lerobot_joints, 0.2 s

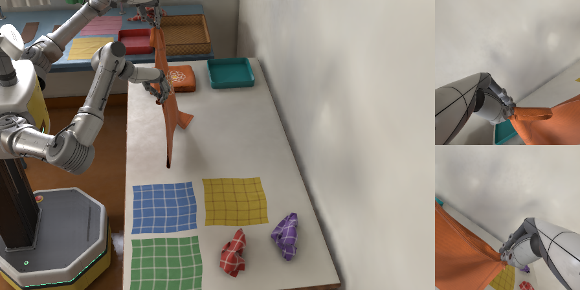R joints 99 72 -51 107 -108 89 -122, 601 -189 367, 30 -1 -95, 95 -1 30, 0, tips 18 44 134, 26 55 136, 3 52 134, -11 50 131. L joints 103 61 -47 115 72 -101 71, 606 146 462, 30 0 -95, -95 2 -30, 0, tips 18 -45 133, 27 -54 136, 6 -43 130, -11 -51 132. Torso joints 546. Base. Camera 592 -1452 1288, 12 73 -68, 99 -15 2
{"right_j1.pos": 98.8, "right_j2.pos": 71.6, "right_j3.pos": -51.3, "right_j4.pos": 107.3, "right_j5.pos": -108.2, "right_j6.pos": 89.0, "right_j7.pos": -122.4, "right_grip.pos": 0, "right_thumb_x.pos": 17.5, "right_thumb_y.pos": 44.3, "right_thumb_z.pos": 134.0, "right_index_x.pos": 26.0, "right_index_y.pos": 54.7, "right_index_z.pos": 135.9, "right_middle_x.pos": 3.0, "right_middle_y.pos": 51.8, "right_middle_z.pos": 134.1, "right_ring_x.pos": -11.2, "right_ring_y.pos": 49.8, "right_ring_z.pos": 131.2, "left_j1.pos": 102.7, "left_j2.pos": 60.9, "left_j3.pos": -47.4, "left_j4.pos": 115.4, "left_j5.pos": 71.7, "left_j6.pos": -101.1, "left_j7.pos": 70.9, "left_grip.pos": 0, "left_thumb_x.pos": 17.8, "left_thumb_y.pos": -45.5, "left_thumb_z.pos": 133.0, "left_index_x.pos": 26.7, "left_index_y.pos": -54.4, "left_index_z.pos": 135.8, "left_middle_x.pos": 5.5, "left_middle_y.pos": -42.6, "left_middle_z.pos": 130.1, "left_ring_x.pos": -11.1, "left_ring_y.pos": -51.4, "left_ring_z.pos": 131.6, "t1.pos": 545.5, "forward.pos": 0.0, "left.pos": 0.0, "turn_left.pos": 0.0}

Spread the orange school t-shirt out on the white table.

{"right_j1.pos": 100.8, "right_j2.pos": 72.5, "right_j3.pos": -50.3, "right_j4.pos": 109.4, "right_j5.pos": -107.3, "right_j6.pos": 91.0, "right_j7.pos": -121.4, "right_grip.pos": 0, "right_thumb_x.pos": 24.3, "right_thumb_y.pos": 88.0, "right_thumb_z.pos": 107.3, "right_index_x.pos": 17.7, "right_index_y.pos": 27.9, "right_index_z.pos": 121.5, "right_middle_x.pos": 5.7, "right_middle_y.pos": 40.8, "right_middle_z.pos": 127.8, "right_ring_x.pos": -11.1, "right_ring_y.pos": 51.6, "right_ring_z.pos": 131.6, "left_j1.pos": 105.9, "left_j2.pos": 62.9, "left_j3.pos": -48.2, "left_j4.pos": 117.2, "left_j5.pos": 74.0, "left_j6.pos": -101.3, "left_j7.pos": 72.3, "left_grip.pos": 0, "left_thumb_x.pos": 23.8, "left_thumb_y.pos": -85.5, "left_thumb_z.pos": 108.0, "left_index_x.pos": 16.8, "left_index_y.pos": -25.6, "left_index_z.pos": 120.4, "left_middle_x.pos": 4.9, "left_middle_y.pos": -38.4, "left_middle_z.pos": 127.0, "left_ring_x.pos": -11.2, "left_ring_y.pos": -51.6, "left_ring_z.pos": 131.5, "t1.pos": 544.4, "forward.pos": 0.0, "left.pos": 0.0, "turn_left.pos": 0.0}
